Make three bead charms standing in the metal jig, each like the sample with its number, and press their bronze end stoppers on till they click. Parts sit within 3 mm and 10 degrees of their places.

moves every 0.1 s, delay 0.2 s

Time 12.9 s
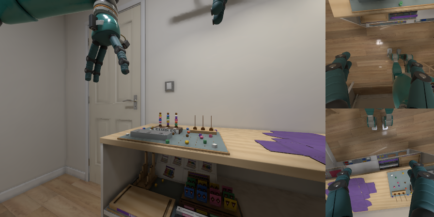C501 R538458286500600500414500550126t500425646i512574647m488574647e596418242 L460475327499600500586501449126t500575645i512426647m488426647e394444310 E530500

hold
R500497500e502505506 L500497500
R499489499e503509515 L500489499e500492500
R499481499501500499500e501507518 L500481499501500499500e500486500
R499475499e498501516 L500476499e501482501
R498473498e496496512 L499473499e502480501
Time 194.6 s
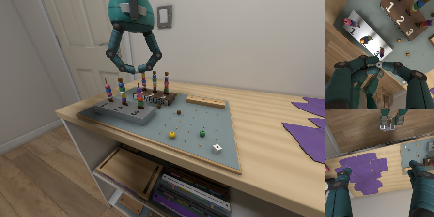C529 R577452258500600500417500555126t500425646i512574647m488574647e618423203 L487515320494600498595507529006t500513629i512490631m488491631e416455324 E534529

hold
L501505501
L503510502
L502512501
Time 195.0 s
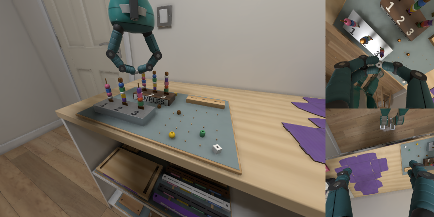C529 R577452258500600500417500555126t500425646i512574647m488574647e618423203 L487516320494600498595507529006t500513629i512490631m488491631e416455324 E534529

L501510500
L500508500
L500506500
L500505500
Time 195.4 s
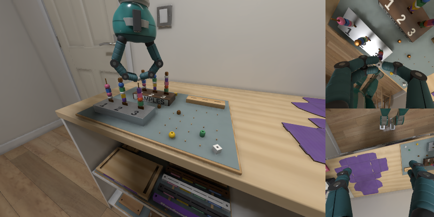C529 R577452258500600500417500555126t500425646i512574647m488574647e618423203 L487520320494600498595507529006t500513629i512490631m488491631e417458325 E534529

L500505500
L500506500
L500507500
L500505500
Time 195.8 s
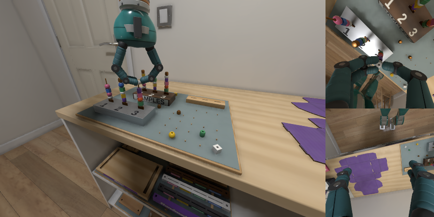C529 R577452258500600500417500555126t500425646i512574647m488574647e618423203 L487523320494600498596507529006t500513629i512490631m488491631e417459325 E534529

L500503501m500501499
hold
Lt500501500i500499500m500499500
L500500500t500502500i500497500m500497500
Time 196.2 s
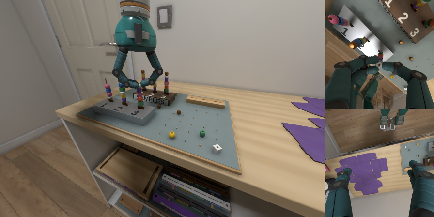C529 R577452258500600500417500555126t500425646i512574647m488574647e618423203 L487524320494600498596507529006t500513629i512490631m488491630e417459325 E534529

Lt500504500i500496500m500496500
Lt500504500i500496500m500496500
Lt500502500i500496500m500496500
hold
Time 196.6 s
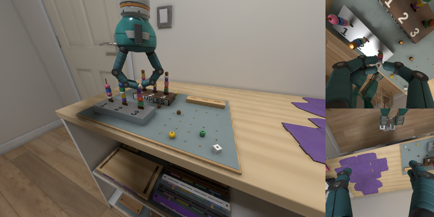C529 R577452258500600500417500555126t500425646i512574647m488574647e618423203 L487524320494600498596507529013t500516629i512487631m488487631e417459325 E534529

hold
hold
hold
hold
L501490500500502500500
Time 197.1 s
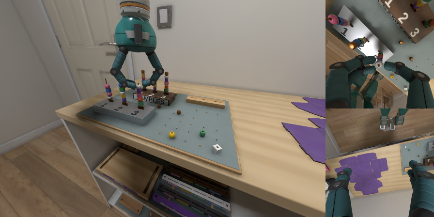C529 R577452258500600500417500555126t500425646i512574647m488574647e618423203 L487524320494600498596507529016t500517629i512484631m488485631e417459325 E534529

L505481500500503500500
L516485501500505500500
L529496502500508500500
L541509503500510500500
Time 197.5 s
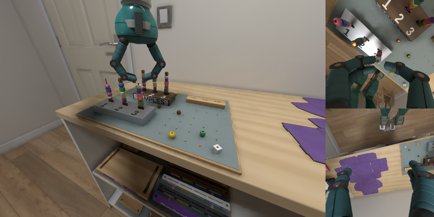C529 R577452258500600500417500555126t500425646i512574647m488574647e618423203 L491519321494600498597507524016t500517629i512484631m488485631e420458326 E534529

L548519504500512499500
L547528503500513499500
L539532503501512499500
L524532502501508499500
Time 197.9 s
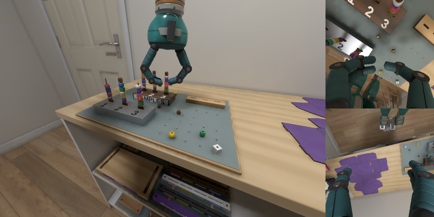C529 R577452258500600500417500555126t500425646i512574647m488574647e618423203 L510526322494600499600506507016t500517629i512484631m488485631e440467332 E534529

L510529501501505499500e509512500
L502517500
L500505500
hold
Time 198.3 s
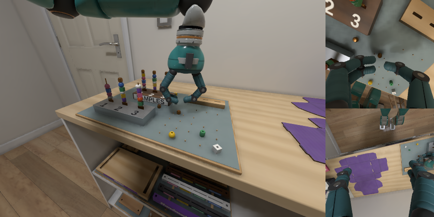C529 R577452258500600500417500555126t500425646i512574647m488574647e618423203 L517537323494600500600506498016t500517629i512484631m488485631e446473332 E534529

hold
L499507501
L499515502
L500519502
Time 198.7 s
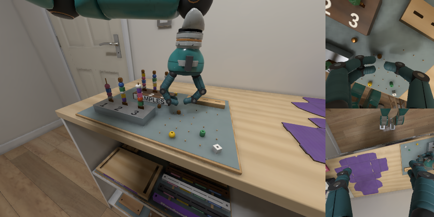C529 R577451258500600500417500555126t500425646i512574647m488574647e618423203 L517539323495600500600505498016t500517629i512484631m488485631e446474332 E534529

L500519500
L500514500
L500508500
L500504500
